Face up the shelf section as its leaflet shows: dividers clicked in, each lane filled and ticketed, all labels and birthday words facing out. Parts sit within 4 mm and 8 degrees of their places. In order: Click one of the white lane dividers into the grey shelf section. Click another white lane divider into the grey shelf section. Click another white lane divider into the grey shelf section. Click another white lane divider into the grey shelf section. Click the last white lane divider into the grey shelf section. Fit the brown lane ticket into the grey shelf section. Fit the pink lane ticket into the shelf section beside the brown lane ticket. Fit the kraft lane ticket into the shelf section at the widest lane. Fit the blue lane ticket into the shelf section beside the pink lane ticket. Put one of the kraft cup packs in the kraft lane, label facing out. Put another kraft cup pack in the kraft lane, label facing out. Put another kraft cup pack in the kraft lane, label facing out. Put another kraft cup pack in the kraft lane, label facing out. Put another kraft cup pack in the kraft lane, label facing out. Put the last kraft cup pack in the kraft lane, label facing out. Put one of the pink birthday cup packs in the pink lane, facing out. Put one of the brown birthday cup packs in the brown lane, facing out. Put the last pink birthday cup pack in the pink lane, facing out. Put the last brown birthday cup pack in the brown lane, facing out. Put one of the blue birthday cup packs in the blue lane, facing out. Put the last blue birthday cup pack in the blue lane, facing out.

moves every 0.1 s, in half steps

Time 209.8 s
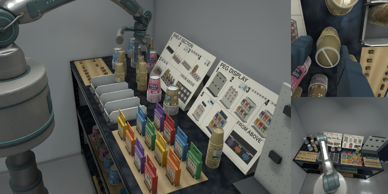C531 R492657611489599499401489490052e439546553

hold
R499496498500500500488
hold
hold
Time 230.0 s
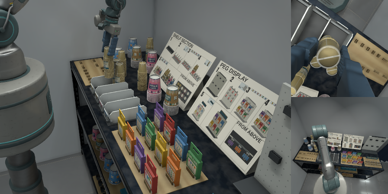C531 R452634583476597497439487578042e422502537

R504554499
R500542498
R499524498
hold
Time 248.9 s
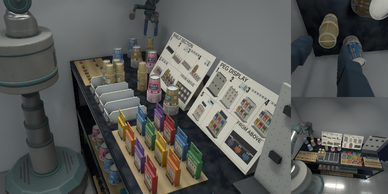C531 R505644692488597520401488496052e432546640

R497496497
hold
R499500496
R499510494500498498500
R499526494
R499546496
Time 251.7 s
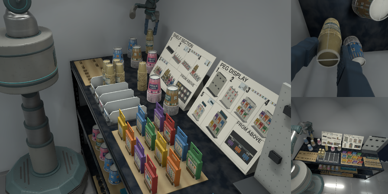C531 R506642691488597520401489495042e432545640

hold
hold
hold
R495480495
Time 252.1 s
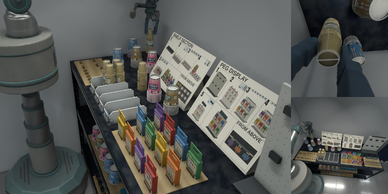C531 R506641691488597520401489495042e432545640

R491462487502502500500
R481430469502506500500
R466410445500510500500
R452390418500516500500
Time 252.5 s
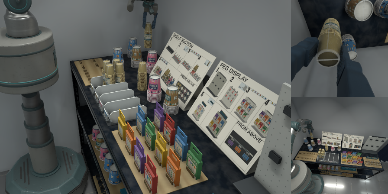C531 R502627684490597521401489500042e429530636

R440392399500520500500
R434408390500522502500
R433434387500524502500
R434464388498524501500
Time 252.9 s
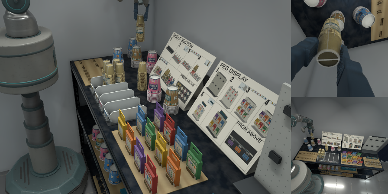C531 R489611662494597524402490516042e416503622

R435484386498524501500
R433496387499522504500
R431498387499522504500
R433498387498522501500
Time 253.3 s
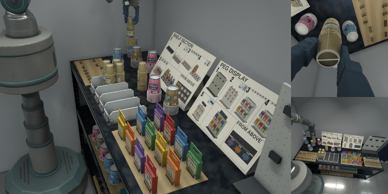C531 R476610640497597524406489532042e405490610

R433498387498524501500
R433500387500524502500
R433500387500524502500
R433498387498524501500
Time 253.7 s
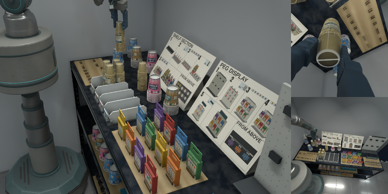C531 R462610617501597525413489548042e394482599

R433498387498524501500
R433498387498522501500
R434500388498522501500
R437500392498522501500
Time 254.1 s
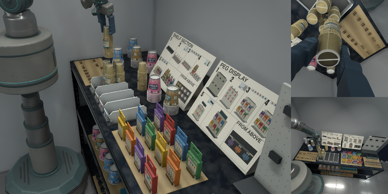C531 R449610594505597524422489561042e384477590

R441502402498522501500
R451510422498518501500
R466524445498512501500
R482548471
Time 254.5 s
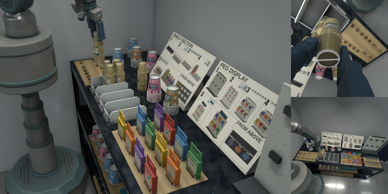C531 R440613579507597523429489569042e379475584

R492566490
R498560500
R498540500
R496516501
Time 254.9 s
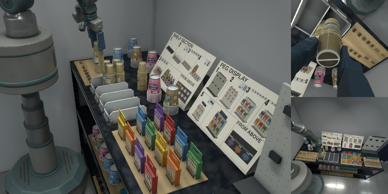C531 R440624579506597523429488569042e389480581

hold
R496498501
hold
hold
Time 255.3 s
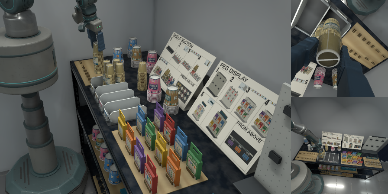C531 R440625579506597522429489570042e389480581

R498504501500502500500
R497516503
R495532503
R497546503500500498500
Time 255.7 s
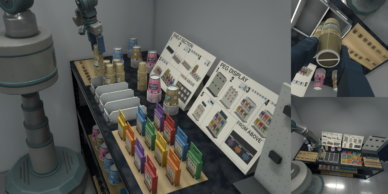C531 R440630579506597523430488570042e392482580

R501556504
R505562505
R505556503
R500544502
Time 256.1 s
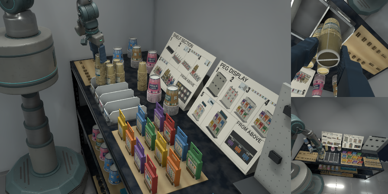C531 R441642579507597523430488570042e403489576

R498522501
hold
hold
hold
hold
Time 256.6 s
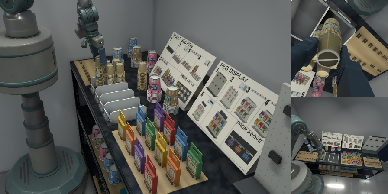C531 R441644579507597523430489570042e406491576

R498498501
R499498504
hold
hold
hold
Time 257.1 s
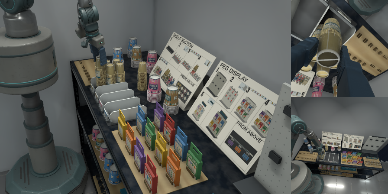C531 R441644580507597523430489570042e406492576

R494514499
R493532496
R495542497
R498540500
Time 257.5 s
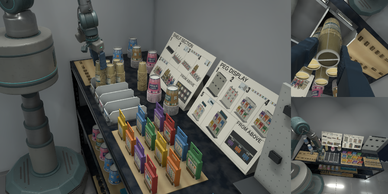C531 R441651579507597523430489570042e410496574

R499534496
R498526489
R498516489
R497508495
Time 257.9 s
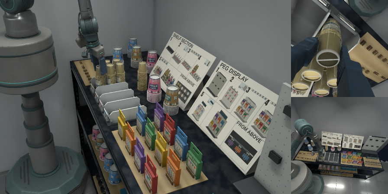C531 R441656577507597523430489570042e415501571

R498502501
R498502501500500500500
hold
hold
R498502501500500500506
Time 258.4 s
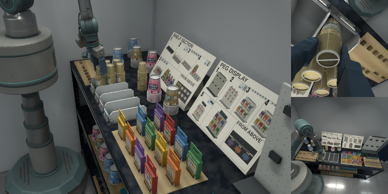C531 R441656577507597523430489570041e415501571

hold
hold
hold
R496494501
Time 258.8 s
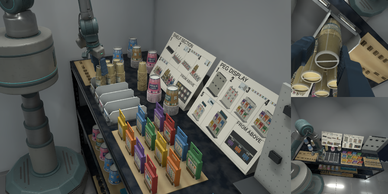C531 R441657577507597523430489570048e415501571

R496482501
R496468501
R495444503
R499428504500498500500
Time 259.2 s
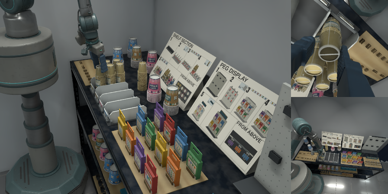C531 R441651577507597523430489570048e411496573

R513436505500490502500
R533458510497480503505
R564480517495466505500
R589492523490454506500
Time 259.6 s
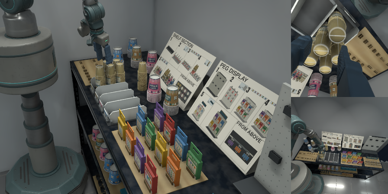C531 R448641579503598522421489560053e407492578

R605498527488444507500
R610500531486440505500
R614498530487438503500
R614498530487440501500
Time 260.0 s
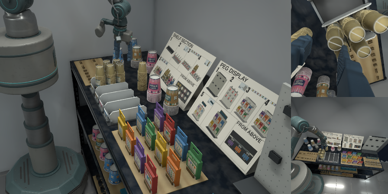C531 R471641585491599512404488524053e419501586

R607500526488444499500
R595506525488450499500
R568514518492464498500
R542518512495478497500
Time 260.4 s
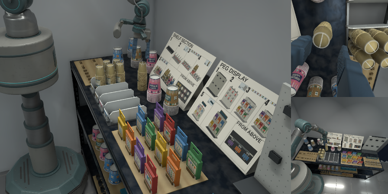C531 R490643590487599500401487491053e429513593

R518512504497490497500
R503504503499496498500
hold
hold
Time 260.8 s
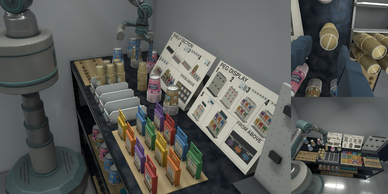C531 R493645590488599498402488486053e430516594

R496504499500500498500
R494516499
R494536499500500498500
R496548499
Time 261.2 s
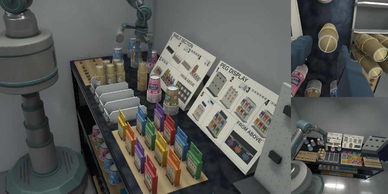C531 R492649590489599499402489486053e431517594

R496546501
R498532501
R500518502
R501508502
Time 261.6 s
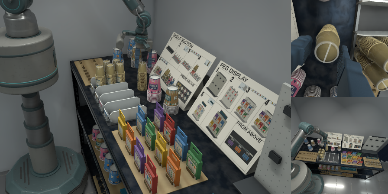C531 R493657590489599499402489486053e434522594

hold
hold
R498498500500500500488
hold
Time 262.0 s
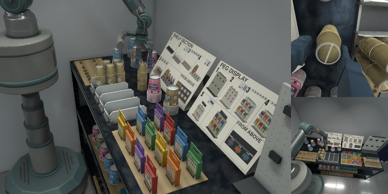C531 R493657590489599499402489486052e434523594

hold
R498496501
R496494501500500500497
R498484501
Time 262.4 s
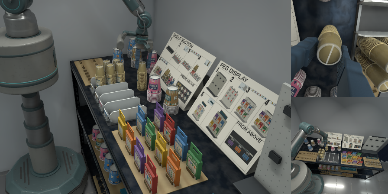C531 R493657590489599499402489486042e434523594

R498468501
R498444501
R496428501
R496434501
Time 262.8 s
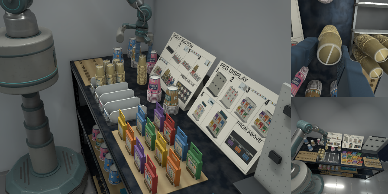C531 R493646590489599499402489486042e431517594

R498452501
R500474502
hold
hold
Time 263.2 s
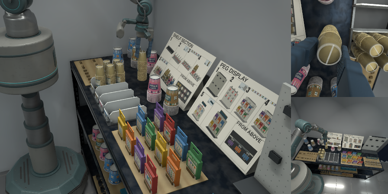C531 R493642590489599499402489486042e429513594

hold
hold
hold
R496496501
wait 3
R496484499
R496466499
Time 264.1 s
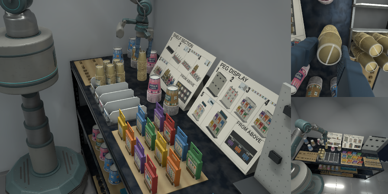C531 R493641590489599499402489486042e428513594

R492438500500498498500
R482416500500494500500
R460400496500482500500
R436398493500470500500
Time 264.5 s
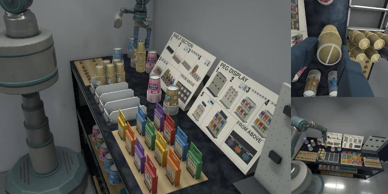C531 R490626589490599498403489480042e420503594

R408408488500456500500
R388426485498446501500
R378454485498440501500
R376478485500440502500
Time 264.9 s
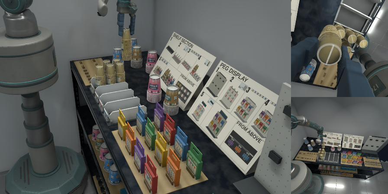C531 R469611587492600494415490448042e401486594

R376492485500440502500
R376496485500440502500
R384498485500442502500
R396500487500450502500
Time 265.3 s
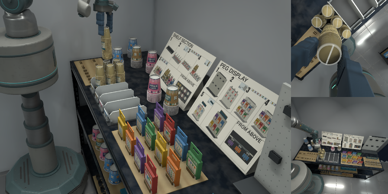C531 R445610584495600492444490417042e383476593

R422512491500462502500
R448530496500476502500
R474552498500488502500
R490564498
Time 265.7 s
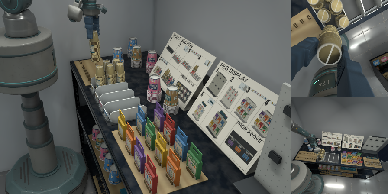C531 R433616582496599491462490408042e380475593

R496554499
R496534501
R496514501
hold
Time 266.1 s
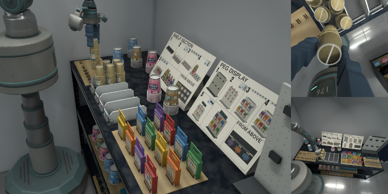C531 R433625582496599490462489408042e388478593

hold
hold
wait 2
R500498502
hold
